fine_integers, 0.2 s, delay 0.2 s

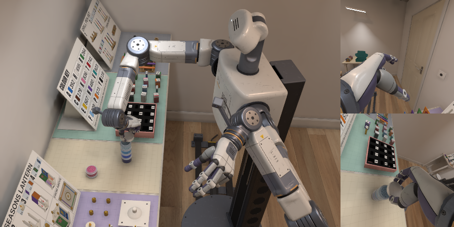R 479 -125 965, 0 0 -100, -67 -74 0, 42, tips 15 18 124, 25 74 125, 6 75 125, -10 43 56, -22 42 51. L 374 466 1402, 81 18 -56, -10 -90 -43, 96, tips 15 12 123, 23 -106 124, 6 -106 125, -10 -40 66, -21 -39 60. Base. Camera 574 1041 2192, -17 -71 -69, -98 20 3
47911,-12465,96543,29296,-11321,42,4165,1533,1767,12435,2453,7413,12541,609,7451,12527,-976,4322,5558,-2193,4151,5073,37381,46645,140184,-24690,4052,-12402,9600,1504,1230,12298,2323,-10553,12429,589,-10616,12531,-981,-4000,6636,-2108,-3945,6003,0,0,0

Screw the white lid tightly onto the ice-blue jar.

48008,-12491,96643,29850,-9773,43,2718,1843,5215,11405,2208,5624,12131,587,5742,11995,-986,4346,5542,-2159,4152,5071,37403,46558,140269,-24680,4063,-12412,9600,1500,1195,12310,2330,-10559,12427,595,-10617,12530,-951,-3996,6688,-2171,-3934,6070,1,8,2
